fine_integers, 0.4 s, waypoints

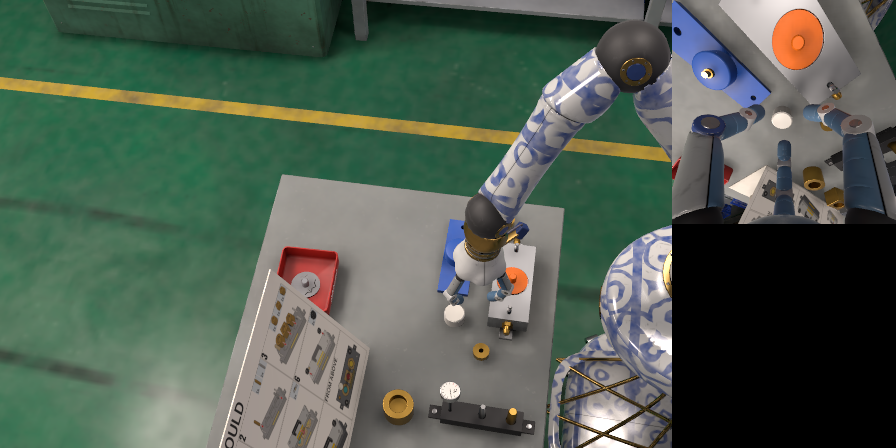R 447 32 88, 5 0 -100, -28 96 -1, 50, tips 0 -33 147, 29 17 146, -28 17 146. Base. Camera 417 793 1558, 17 -50 -85, -98 -19 -9
44656,3233,8817,-4311,30598,-110,5042,0,-3326,14697,2897,1669,14631,-2825,1690,14607,0,0,0

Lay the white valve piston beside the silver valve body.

47596,5473,5111,-4377,31144,-69,5070,0,-3321,14704,2873,1676,14641,-2778,1670,14610,-3,-1,0
